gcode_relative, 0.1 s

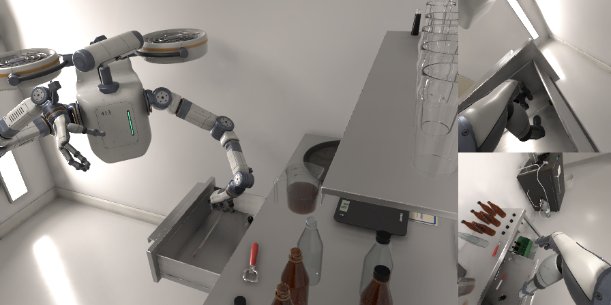R 405 -85 488, 25 79 -56, 77 -51 -38, 96, tips 15 -12 123, 21 106 124, 4 106 125, -13 107 122, -28 104 102. L 297 323 31, -3 -3 -100, 69 73 -4, 22, tips 17 -22 106, 16 -74 108, 6 -44 74, -10 -40 66, -21 -39 60. Camera 1475 -11 1013, -82 27 -50, 34 94 -6

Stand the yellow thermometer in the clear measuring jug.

T2 G91 G1 X-0.7 Y-0.1 Z-5.7 A-0.2 B0.1 C0.1 S22.3
T2 M100 (index) 0.2 1.2 -0.4
